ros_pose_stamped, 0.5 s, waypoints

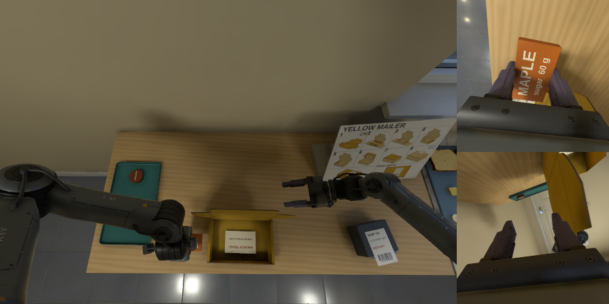R 348 -202 1017, -3 93 -37, -99 3 15, 60. L 194 141 970, 0 0 -100, 100 -2 0, 54. Base. Head 0 69. Camera 216 0 1764, 36 0 -93, 0 -100 0
right_pose: {position: {x: 0.3483, y: -0.2023, z: 1.0168}, orientation: {x: -0.546, y: 0.624, z: 0.432, w: 0.356}}
right_gripper: {position: 0.0602}
left_pose: {position: {x: 0.1935, y: 0.1412, z: 0.9696}, orientation: {x: 0.714, y: 0.700, z: 0.000, w: 0.000}}
left_gripper: {position: 0.0539}
base: {forward: 0.0000, left: 0.0000, turn_left: 0.000}
head: {pan: 0.002, tilt: 1.200}

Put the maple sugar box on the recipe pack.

right_pose: {position: {x: 0.3483, y: -0.2026, z: 1.0169}, orientation: {x: -0.546, y: 0.624, z: 0.432, w: 0.356}}
left_pose: {position: {x: 0.1903, y: -0.0077, z: 0.9612}, orientation: {x: 0.717, y: 0.697, z: 0.000, w: 0.000}}
left_gripper: {position: 0.0441}
base: {forward: 0.0000, left: 0.0001, turn_left: 0.000}
head: {pan: 0.004, tilt: 1.200}
